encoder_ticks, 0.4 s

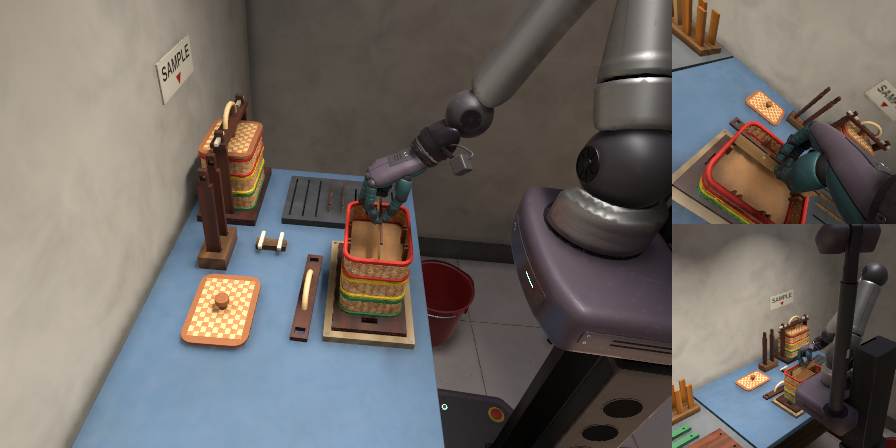R joints 82 34 48 140 -36 -11 -17, 363 -111 209, 3 2 -100, 99 15 3, 0, tips 15 40 124, 22 55 125, 4 54 123, -10 40 66, -21 39 59. Torso joints 814. Base. Camera 398 548 717, 6 -77 -63, -99 -13 6
2985,2438,2591,3643,1638,1924,1859,0,15,40,124,22,55,125,4,54,123,-10,40,66,-21,39,59,814,0,0,2048

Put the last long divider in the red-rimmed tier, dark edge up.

2856,2512,2437,3630,1677,1823,1785,0,15,51,120,21,50,123,4,50,121,-10,40,66,-21,39,60,814,0,0,2048
